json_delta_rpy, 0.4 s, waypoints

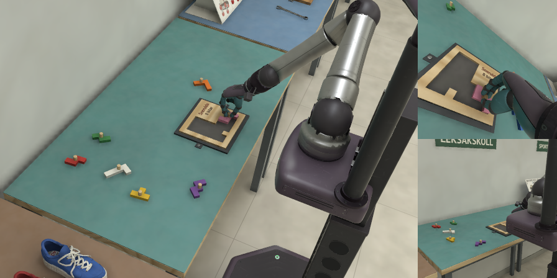R 411 -230 40, -1 2 -100, 100 -8 -2, 6, tips 15 36 124, 24 57 126, 6 57 125, -10 40 63, -22 39 57. Base. Camera 37 1152 1256, 22 -69 -69, -91 -39 11

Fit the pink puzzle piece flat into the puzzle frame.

{"arm": {"position": {"x": 0.0, "y": 0.0, "z": -6.0}, "rotation": {"roll": -0.1, "pitch": 0.0, "yaw": 0.0}, "grip": 0.03, "thumb": {"thumb_x": 0.1, "thumb_y": 1.4, "thumb_z": -0.7}, "index": {"index_x": -0.7, "index_y": -1.5, "index_z": -0.9}, "middle": {"middle_x": 0.0, "middle_y": -0.9, "middle_z": -0.4}, "ring": {"ring_x": 0.0, "ring_y": 0.1, "ring_z": 0.3}, "little": {"little_x": 0.3, "little_y": 0.0, "little_z": 0.5}}, "base": {"forward": 0.0, "left": -0.1, "turn_left": 0.0}}
